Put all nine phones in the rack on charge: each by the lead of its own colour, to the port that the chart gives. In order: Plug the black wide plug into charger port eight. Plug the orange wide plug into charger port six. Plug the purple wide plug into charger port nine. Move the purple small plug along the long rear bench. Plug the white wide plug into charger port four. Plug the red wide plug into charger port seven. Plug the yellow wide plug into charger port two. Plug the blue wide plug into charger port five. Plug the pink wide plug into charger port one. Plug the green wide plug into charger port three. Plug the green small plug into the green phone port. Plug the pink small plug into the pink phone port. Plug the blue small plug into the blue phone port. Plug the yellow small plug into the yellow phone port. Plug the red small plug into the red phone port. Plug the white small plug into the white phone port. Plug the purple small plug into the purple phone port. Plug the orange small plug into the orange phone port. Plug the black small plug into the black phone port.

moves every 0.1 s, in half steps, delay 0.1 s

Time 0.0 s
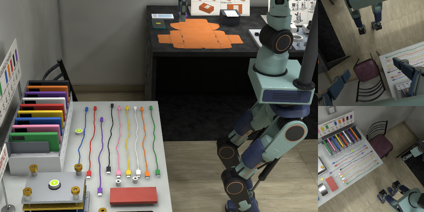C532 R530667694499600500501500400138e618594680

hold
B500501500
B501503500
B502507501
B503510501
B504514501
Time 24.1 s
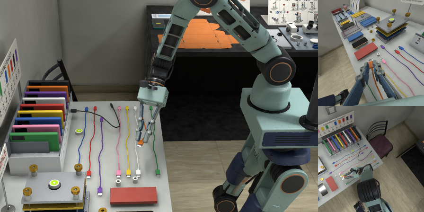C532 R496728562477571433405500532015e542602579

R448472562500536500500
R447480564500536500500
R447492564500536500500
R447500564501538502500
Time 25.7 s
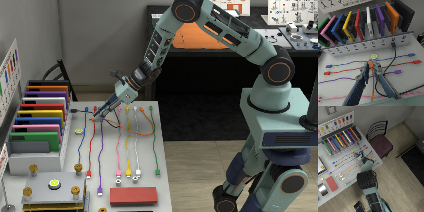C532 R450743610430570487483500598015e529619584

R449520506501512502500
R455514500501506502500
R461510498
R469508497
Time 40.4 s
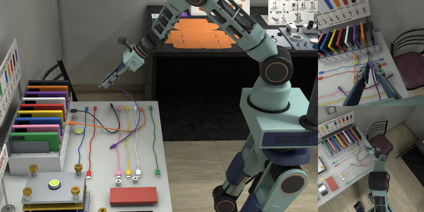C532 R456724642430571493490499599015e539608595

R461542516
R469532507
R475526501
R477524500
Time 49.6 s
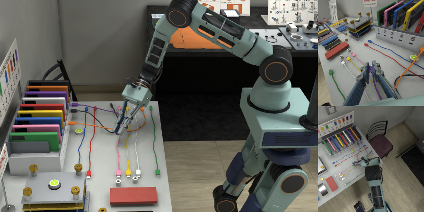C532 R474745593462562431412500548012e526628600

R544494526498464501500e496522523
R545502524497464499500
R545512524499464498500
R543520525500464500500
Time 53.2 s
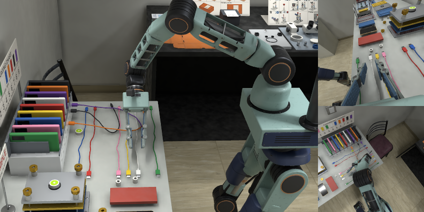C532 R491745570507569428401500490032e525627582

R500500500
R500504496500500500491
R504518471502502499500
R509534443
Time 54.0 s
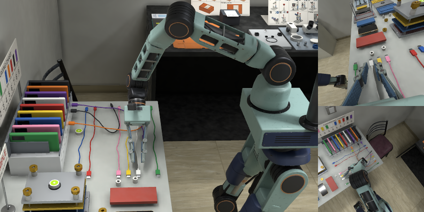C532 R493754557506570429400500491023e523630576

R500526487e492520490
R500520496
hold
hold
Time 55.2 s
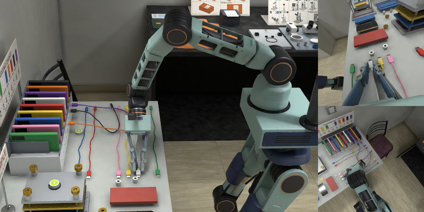C532 R493756555506571429400500492015e523631575

R495390515
R494394517e537432497
R489394521497502499500e538438499
R490394525497506499500e543440506
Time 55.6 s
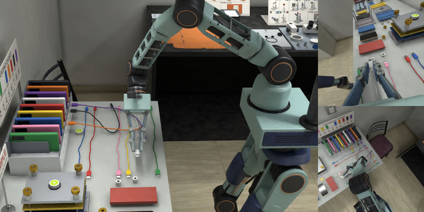C532 R492736558505571430400500493015e530618574

R491398529497514499500e548438510
R490398531497522499500e554436512
R490398529494528500500e559438514
R490400529492532501500e561442516
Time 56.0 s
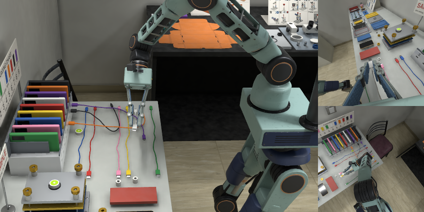C532 R490713565496570429400500506015e541604576

R492402531488532502500e562446518
R493406528484530504500
R491408527481530505500
R492416524479528506500
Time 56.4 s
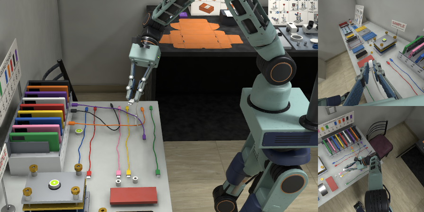C532 R488692571476563426405499530015e554592579

R494424524479526508500
R495430521478524510500
R496440518479520512500
R495450515481518511500
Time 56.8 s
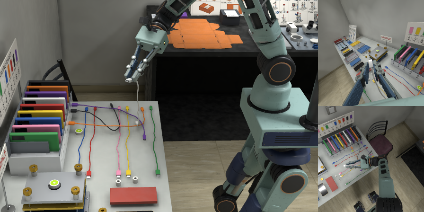C532 R486675576458549423412500548015e565585583

R496456512485516510500
R496458512485514510500
R498458511485512510500
R497456510485512510500
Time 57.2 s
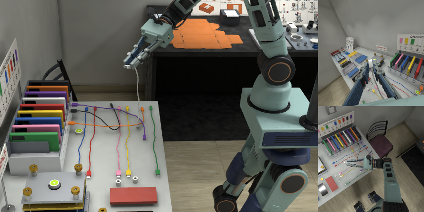C532 R486666579446536424419500558015e571583586

R496446508488512509500
R499436509490510508500
R499430513493506505500
R496432525496506501500
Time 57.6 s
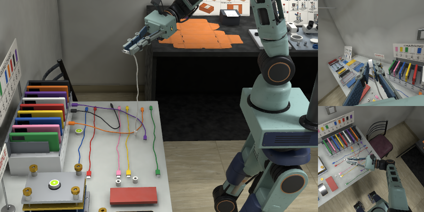C532 R485653581438526426423500564015e578580586

R495442544501508497500
R494458558502508495500
R496478540501506497500
hold
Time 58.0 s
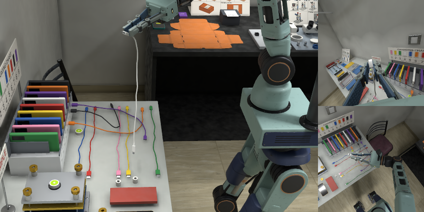C532 R484642591435528430427501568015e585578587

hold
R499500498
hold
hold
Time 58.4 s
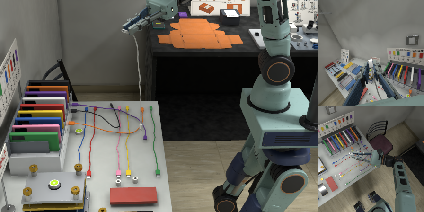C532 R484642591434527430428501569015e585578587

hold
R499500513
R498500529
R498500539
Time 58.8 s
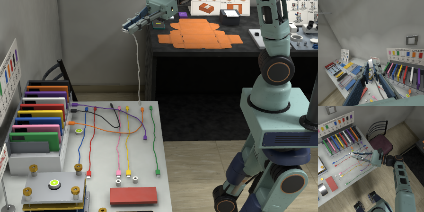C532 R484642593434527430428501569015e584578587

R496500542499502498500
R495498549502506495500e480506503
R492496558505512492500
R490496566505516490500
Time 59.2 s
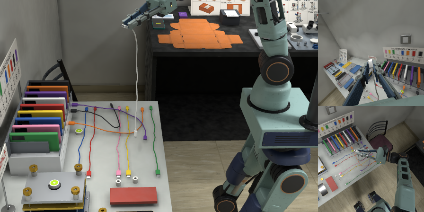C532 R483642603433530432430502571015e579580589

R490498572505518490500
R490502576507518489500
R489508574507518489500
R490518570507518491500
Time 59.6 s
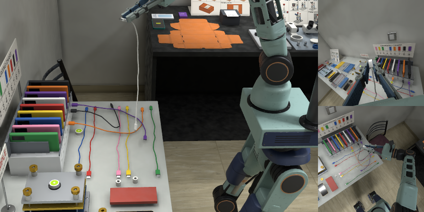C532 R480642618428538442439505579015e577581591

R492526565505516492500
R493538551505516492500
R494550536505516492500
R495554517505514492500
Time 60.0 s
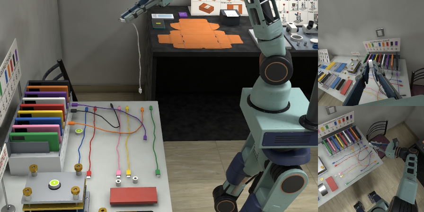C532 R479648631424545453449505586015e572583593

R497554503504512492500e491502488
R499550485504512492500e499498481
R498546473504512492500e515490477
R502544459505512490500
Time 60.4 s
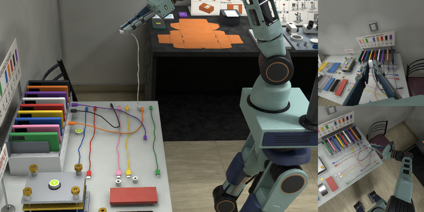C532 R478660631423551461458505591015e571583591

R501542451505512490500
R499546441507514489500
R498552432507516489500
R498558426505516490500
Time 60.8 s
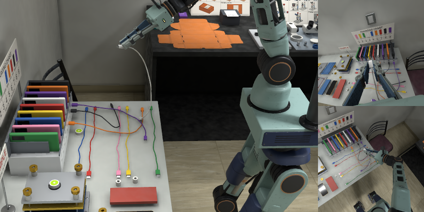C532 R478670619423557471468504595015e578580586

R498558430505514490500
R499538456504508492500
R501514485501504497500
hold
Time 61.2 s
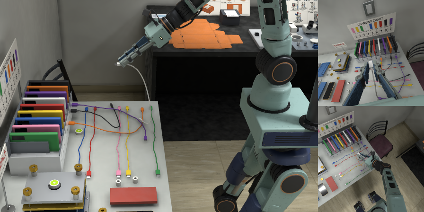C532 R478680607425563480476503597015e584578582

hold
hold
hold
hold
R493532470502506495500
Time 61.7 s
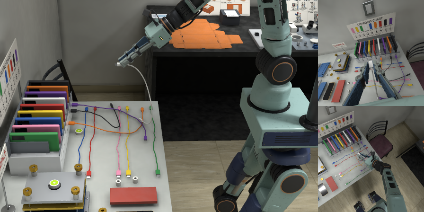C532 R478680608425562480477503597015e584578582

R485568444505512492500
R474588441507516491500
R468590459505516490500
R457594471504512492500e404546442
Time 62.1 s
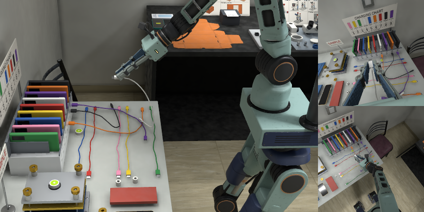C532 R475691599426566487484502599015e578580578

R451592478504510494500
R449590483
R448588487501504497500
R449586489
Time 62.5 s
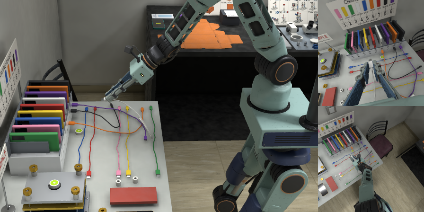C532 R465711594429571494491500600015e557592566

R453576490
R460560491
R468546495
R475532496501500502500
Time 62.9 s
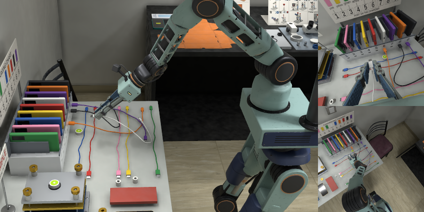C532 R455728591430571494492500600015e541606561

R478524498
R480522497
R480524499
R480524497
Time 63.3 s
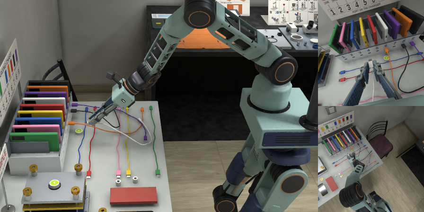C532 R450734591430571495492500600015e536613560

R478522498
R480522499
R480522499
R480524499
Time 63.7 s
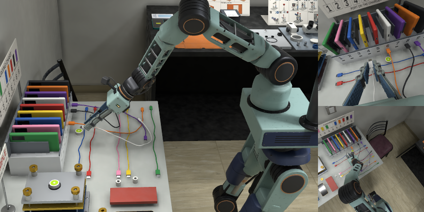C532 R446739590430571494492500600015e533618560

R480522497
R478522498
R480522497
R480524499
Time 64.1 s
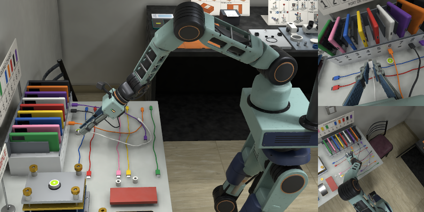C532 R441745590429571494492500600015e529624560

R480522499
R489512500
R497504499
hold
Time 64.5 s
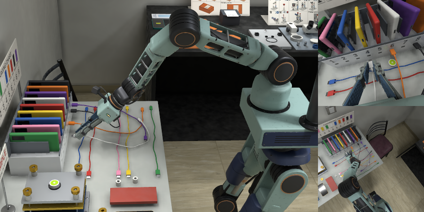C532 R437749589430571495492500600015e527628560

hold
R484496497
R473494495501502497500
R478498498
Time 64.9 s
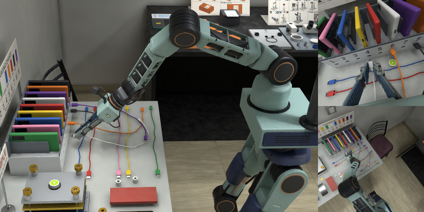C532 R436749589429570494492500600015e527628560

R487502499500500500500
R493504498
R495504498
R496502500
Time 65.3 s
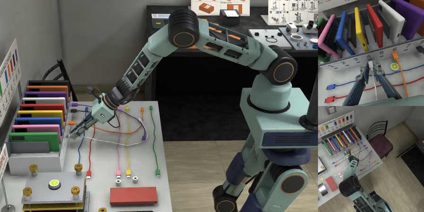C532 R432749588430571495493500600015e526629562

R492500501
R485498499e497508497
R478498499e496510500
R474498499e495508504
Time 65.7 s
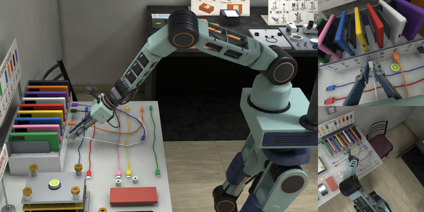C532 R432749588430572495493500600015e526630562

R473498497e496508506
hold
hold
R491498499
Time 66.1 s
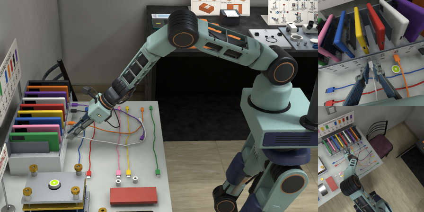C532 R430749588431573495493500600015e525630563

R497498499
R498498501
hold
hold
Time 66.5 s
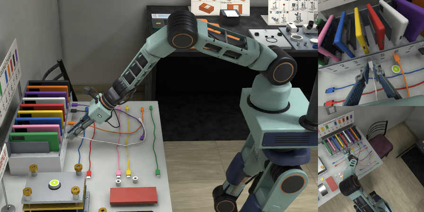C532 R430749588430572495493500600015e525630562

R497498499501500502512
hold
hold
hold
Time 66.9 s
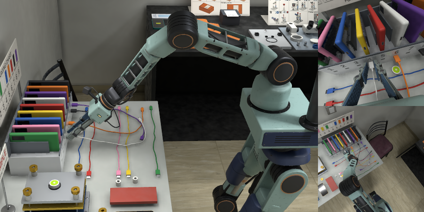C532 R430749588430571495493500600027e525630562

R517490500500498500505
R545470500500496500500
R556458501500490500500
R550464496500482500500
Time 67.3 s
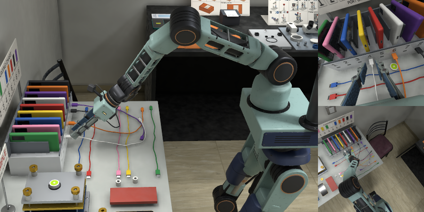C532 R436745588430571494491499600032e527627561

R537478495499474498500
R526486490499468498500
R519490489499464498500
R515494484499464498500
